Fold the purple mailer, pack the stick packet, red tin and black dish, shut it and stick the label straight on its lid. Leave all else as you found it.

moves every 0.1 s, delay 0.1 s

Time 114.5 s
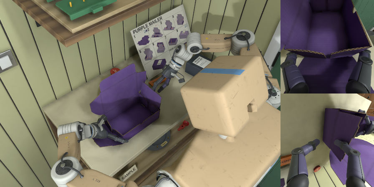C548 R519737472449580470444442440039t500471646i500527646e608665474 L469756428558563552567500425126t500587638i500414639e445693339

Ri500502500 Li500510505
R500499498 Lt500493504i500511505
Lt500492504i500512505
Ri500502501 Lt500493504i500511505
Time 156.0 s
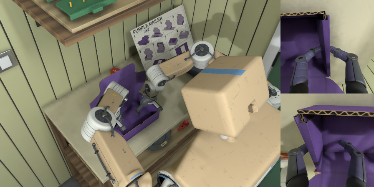C548 R504758460483596522424502435062t500462646i500540647e562665455 L467754426491599511425501434017t500512643i500479645e467665368

L500495498t500483492i500531486
Ri500499501 Lt500482491i500532485
Lt500480490i500533484
Ri500499502 Lt500479489i500533483
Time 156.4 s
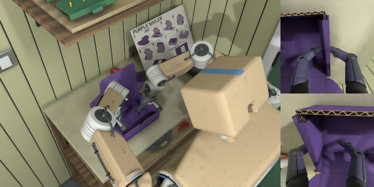C548 R504758460483596522424502435061t500462646i500540646e562665455 L467753426491599511425500434013t500512643i500482645e467665368

Ri500498502 Lt500478488i500532483
L501496500t500478487i500528485
hold
Lt500477487i500530483
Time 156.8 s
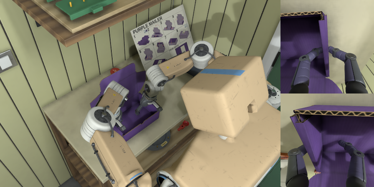C548 R504758460483596522424502435060t500462646i500539646e562665455 L466753425491599511425500434003t500508643i500489644e467664368

Ri500498502
Rt500507500i500492501 L502498499t500480489i500528485
Rt500512500i500488501 L502500499502500501500t500482490i500525487
Rt500512500 L502502499503500502500t500483491i500523488
Rt500499499i500488500 L502503499505500503500t500483491i500522489
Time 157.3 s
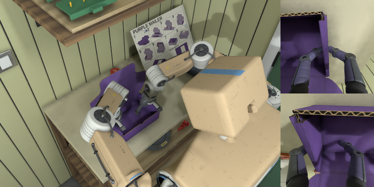C548 R504758460483596522424502435056t500466646i500538646e562665455 L466754425490599512425500434003t500509644i500489644e467664367

Rt500498499 L503504499506500503500t500484491i500520490
R503503500 L503505499506500503500t500484492
R504497501t500508499i500493499 L503505499505500503500t500485492i500519491
R503484501t500516497i500483497 L503505499506500504500e495500496
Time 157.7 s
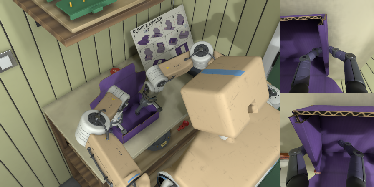C548 R504758460484596523424503435055t500464646i500536646e562665455 L466754425486597520425502434003t500508643i500489644e463665365

R500470500t500523494i500475492 L503505499507501503500
R499464498t500521494i500477493 L503505498507501503500i500518492
R499466496500499500500t500523494i500481494 L504505499506501502500i500516493
R498478496t500521494i500489497e501485496 L505505500504501501500i500514494
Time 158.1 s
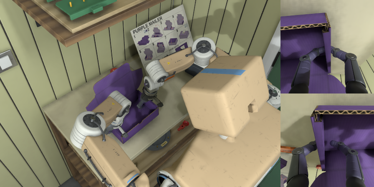C548 R505749461486596524424505435017t500477644i500511640e562659454 L466755425481594529424504435004t500510644i500490643e460664362

Rt500520494i500492498 Lt500484493i500518491
Ri500494499
Rt500513496i500499501
R501499499500500500500t500512496 L500499499500500500500i500516492
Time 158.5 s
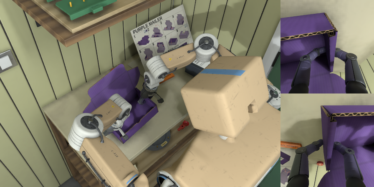C548 R505743461486596524424505435006t500483645i500505640e563655454 L466755425479592532424505435003t500512645i500492642e459664361

hold
Rt500514495i500495498 Lt500482492
Rt500512496i500493498
Rt500512496
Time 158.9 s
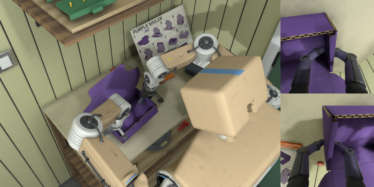C548 R505743461486596525424506435006t500485645i500508642e563655454 L465754425479592532424505435004t500512645i500492643e458664360

R499498497t500507498i500499500 L504501499
R496498495t500505498i500502501 L506504500
R495492494499499501500t500504499i500504502 L508506500500501500500
R496480494i500505502 L508506499502501500500
R497470494497498504500t500498499i500510503 L508506499503501500500
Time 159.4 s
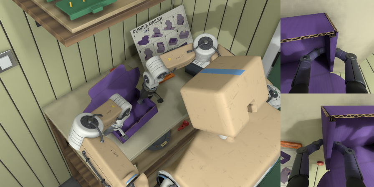C548 R505742461486596524424506435011t500482647i500509643e563655453 L466755425478592532424505435003t500512645i500493642e459664361

R494466489491497510500 L506505499502501500500
R491469482483494516500i500506502
R485473474476491524500 L504505500
R478478469473489527500t500507498
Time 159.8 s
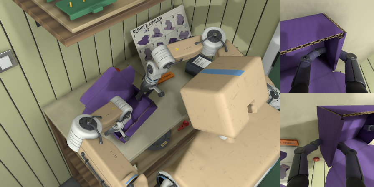C548 R502730456474596512427489432027t500474647i500518646e571650458 L467755425478591536424507436005t500514646i500493642e458664360

R472488469477491524500t500516497
R465499470483492519500t500526496e506530510
R460507469485493516500t500536495e493530503 Lt500475489i500510495
R457511469486493515500t500546494 Li500506498
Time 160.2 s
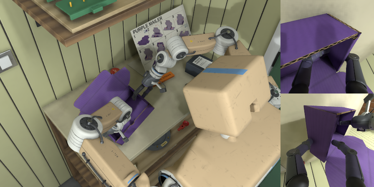C548 R494723449448584484442452434053t500449647i500519646e584657467 L465756423477591534424505435005t500523648i500502638e457665359

R501499499500500500500t500555492 L500499499500500500500t500467488i500502500
R510497500t500568491 Li500500501
Rt500553486
Li500508497
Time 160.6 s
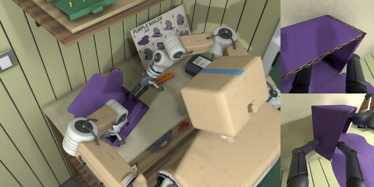C548 R493723450449585486442454433034t500472647i500522647e583656467 L462757421477591534425505434007t500523647i500500639e455665357

Rt500533486i500493499
R494502488i500489498
R498502491i500487497
R502503496i500485497 L508498505
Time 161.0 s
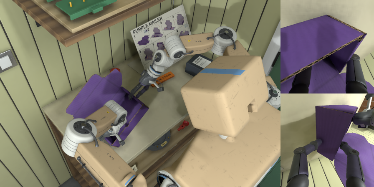C548 R493723451448584485442453433035t500476646i500528648e583657467 L462757421477591534425506435007t500523647i500500639e454665356

R507504501497498502500i500484496
R511504505498498502500i500482495
R513503507499499501500i500480494
R514504508499500501500t500518492i500479494 Lt500476489i500512494
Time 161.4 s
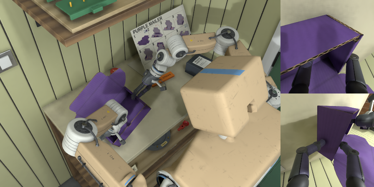C548 R497725453449585484443453433023t500489643i500528649e587658469 L463757422478591534424506435005t500519647i500498640e455665357

R514506509500500500500t500513494i500477493
R514508511501501499500t500508497i500476492 Lt500481491
R513511510502502498500t500504499i500477492
R512514509503502497500t500500501i500478491 Lt500485493i500518491
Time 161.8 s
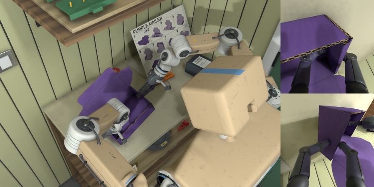C548 R502728457451586486442456432011t500497640i500524648e591659471 L464756423478591535424506435005t500513645i500492642e456665358

R510515507504502495500t500497501i500479491e496500499
R509514506504502495500t500494502 Lt500488494
R507508504503502497500t500493502
R505503503t500491503
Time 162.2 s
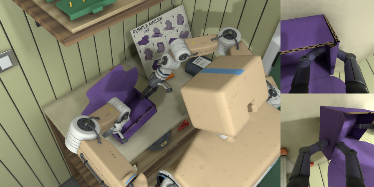C548 R506735460456589492438463431009t500493642i500518647e590660470 L465756423478591534424506435004t500510645i500490642e456665359

Rt500491503 Lt500490495i500521489
Rt500493502 Lt500490496
R503498501501500499500t500492501i500486493 Li500522489
R502501501502501498500t500485501i500497495
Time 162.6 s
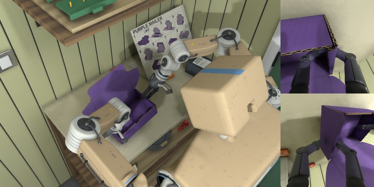C548 R506737461457590493437464431019t500482646i500518647e589660470 L465756423477591534424505435004t500510645i500490642e457665359

R502505500503502496500i500499495 Li500523488
R501510499505502495500t500492500i500500496 Li500525486
R500512498506502494500i500500497 Li500525485
R500513498506503493500i500501499 Li500525485
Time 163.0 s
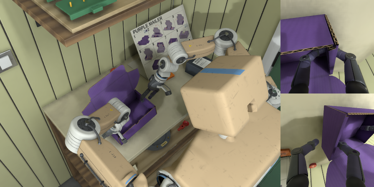C548 R506740461461592497434470431038t500468646i500523644e586660469 L464757423477591534424505435004t500511645i500491642e456665359

R500511498505503494500i500502500 Lt500489495
R499510497505502494500i500504501
R499509497505502494500i500506503
R500506498505502495500i500506503
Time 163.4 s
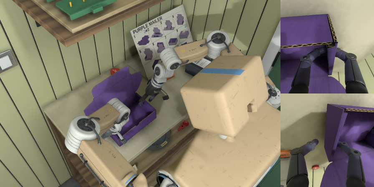C548 R506745461470595506429482432041t500467646i500525643e578661465 L463757422476591533424504435004t500513646i500493642e456665359

R500503498504501497500i500505502
R501501498503501498500 Li500524484
R501500498502501498500
R501500499
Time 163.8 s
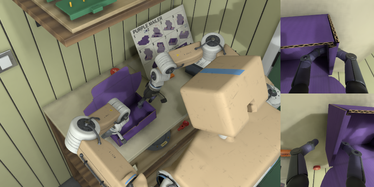C548 R506748460475596512427489432047t500467646i500531646e573661462 L463757422476591533424504435003t500513646i500494642e456665359

hold
hold
hold
hold
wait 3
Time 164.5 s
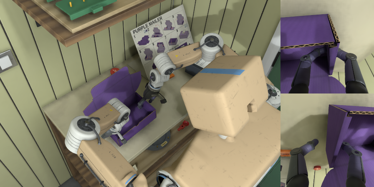C548 R506748460476596513427491433048t500467646i500532646e572661462 L463757422476591533424504435003t500514646i500494642e456665359

R501497499501500499500 L501498499499500502500
R500495499502500498500 L501498499497500504500
R499493499502500498500 L501498500495500506500
R499492498502501498500 L502499500494500507500
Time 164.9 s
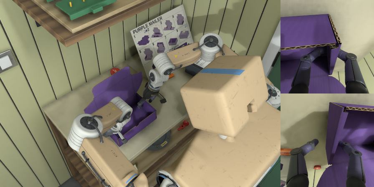C548 R506747460478596514427493432048t500467646i500532646e571660461 L463757422473591531424499435003t500514646i500494642e458665361

R499491498502501498500 L502499499495500506500
R499488498502500499500 L501499499496500504500
R500481497500499501500
R500474497498499502500
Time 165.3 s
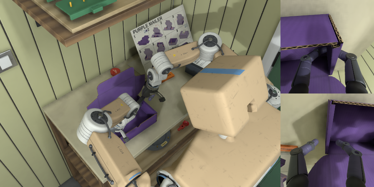C548 R505743460480597517426496433048t500467646i500532646e568658459 L464757422466591524424489435003t500514646i500494642e465665366

R501471497497499503500
R501472497497499503500e511485502
R501482497498499502500
hold
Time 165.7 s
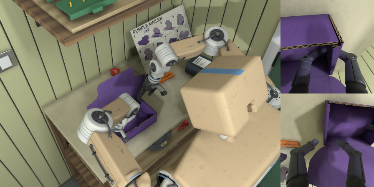C548 R505732459475596513428490432048t500467646i500532646e573652460 L464757422466591524424489435003t500514646i500494642e465665366

hold
R501499499
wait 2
L501499498
L500499497
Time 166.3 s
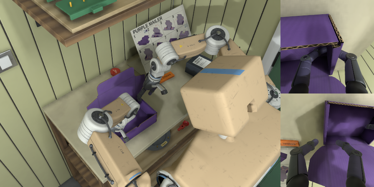C548 R505732459475596512428490432048t500467646i500532646e573651460 L464757422466591524424489435003t500514646i500494642e465665366

hold
hold
hold
R490491484493499508500t500512500i500489501 L501498499504500502500
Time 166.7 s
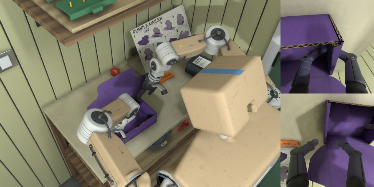C548 R505732459475596512428490432048t500467646i500532646e573651460 L463757422466591524424489435003t500514646i500494642e465665366

R480483468486497515500 L501499498508500504500
R474481461483496519500t500505500i500496500 L501499498509499504500
R470484462483495519500t500506498i500490497 L501499498508499503500
R469491469484495518500t500503500i500496500 L501499498505500502500
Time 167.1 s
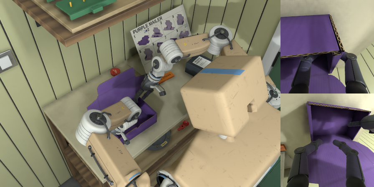C548 R497727448459591496434468433029t500478646i500523647e578654464 L463757422462587531425491434003t500514646i500494642e464666365

R470498477487495515500t500507498i500489497e501524506
R471503484489496513500t500513495i500482493e497523503
R471505486490496512500t500498501i500502501 L500498499501500500500
R472506489492497511500
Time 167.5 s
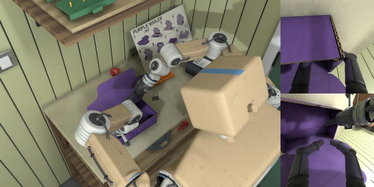C548 R484725438442578477447442438008t500486644i500511643e578663466 L464757422460585535425492434003t500514646i500494642e463666365

R473506491493498510500
R474507490495498507500
R475507490496498505500
R477506490497499504500
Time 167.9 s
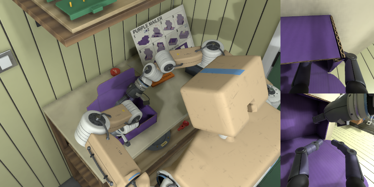C548 R472728434434567467458430442022t500480646i500519647e573672464 L463757422460585535425493434003t500514646i500494642e463666365

R478506491498500504500
R478506492499500503500
R479507492499500502500
R483506493499500502500
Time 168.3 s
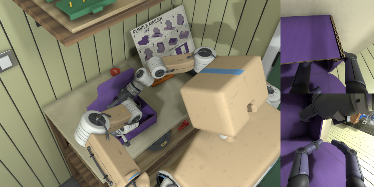C548 R462731430432563463462426444022t500480646i500519647e566677459 L463757422460585535425493434003t500514646i500494642e463666365

R487504495499500502500
R494501497
R499499498
hold
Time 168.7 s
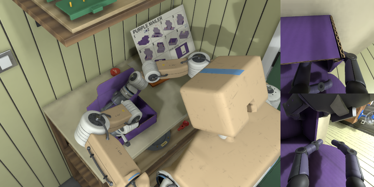C548 R456734428431561462464425445022t500480646i500519647e561679454 L463757422460585535425493434003t500514646i500494642e463666365

hold
R500505499 Lt500490497i500517490
R499511498 Lt500492497i500513492
R500512498 Li500511494
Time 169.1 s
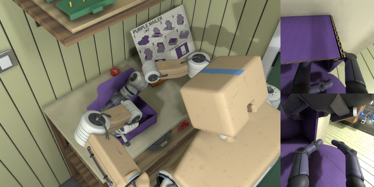C548 R456734428430561462464425445022t500480646i500519647e561680454 L463757422460585535425493434004t500514646i500494642e463666365

R502509499 Lt500493497i500509495
R503508501 Lt500493498i500508496
R504508501t500499500 Lt500494498i500509496
R505509501t500496501
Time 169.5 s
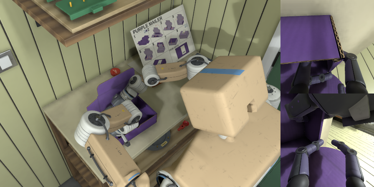C548 R456739428430561462464425445019t500483645i500519647e560682453 L463757422460585535425493434005t500514646i500493642e463666365

R505510500t500493502 Lt500492498i500510496
R505510500t500490504
R505510499500499499500t500486505 Lt500493498i500509496
Rt500482506
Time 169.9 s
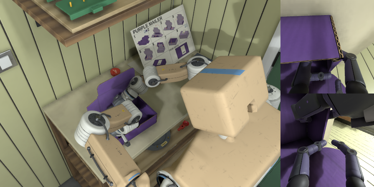C548 R456741429430560462464424445011t500491642i500519647e561684454 L463757422460585535425493434005t500514647i500493643e463666365

Rt500479507
R504507498t500476508
Rt500473508
Rt500471508
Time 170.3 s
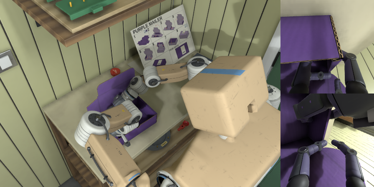C548 R456741429430560462465424445011t500492642i500519647e561684454 L463757422460585535425493434005t500514647i500493643e463666365

Rt500470507
Rt500468507 L501499500
Rt500467506
Rt500465506
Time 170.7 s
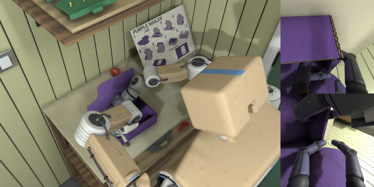C548 R456740429430560462465424445013t500489643i500519647e561684454 L463757422460585535425493434005t500514647i500493643e463666365

Rt500464506
Rt500464506
Rt500464506
Rt500463506 L501499500t500496499i500504498
Rt500463505 L502499501t500499500i500501500
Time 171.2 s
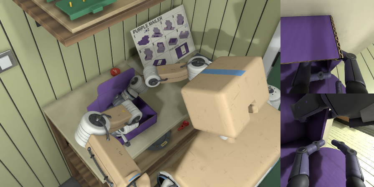C548 R456740429430560461466424445016t500486643i500519647e561684454 L463757422460585535425493434005t500514647i500493643e463666365

Rt500463505 Lt500502500i500498500
Rt500462505 L502499501
Rt500462505 L502499501t500501499i500498500
Rt500461505 Li500499500
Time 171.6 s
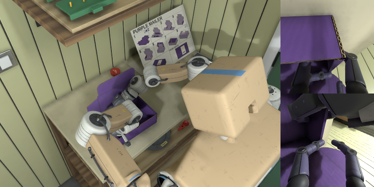C548 R456740429430560461466424445017t500485644i500519647e561684454 L464757422460585535425493434010t500517647i500491643e463666365

Li500501500
Rt500460505 L501499500t500498500i500501500
R505514501t500460504
R505517501
R506518502 Lt500497499
Rt500459505
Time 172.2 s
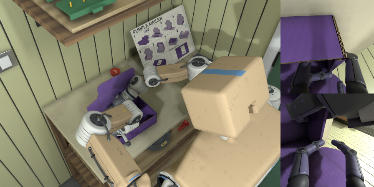C548 R456740429429559461466424445017t500486643i500519647e561684454 L464757422460585536425493434010t500518647i500492643e463666365

hold
Rt500457506 Lt500497499
hold
R505514501 L501499500499500499500t500506499i500490502
R504510500 L501498500499500498500t500507498i500487502
R503505499t500457505 L500497499498501496500t500507498i500488503
